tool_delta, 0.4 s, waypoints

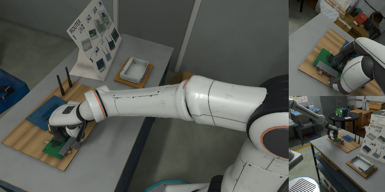R -207 673 361, 0 100 0, -94 0 35, 38, tips 21 37 176, 34 96 178, 9 96 178, -14 57 94, -30 56 85. Camera 726, 8 74 67, 99 -11 0

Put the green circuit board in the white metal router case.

R499500514t500500500i500499500m500499500r500500500l500500500
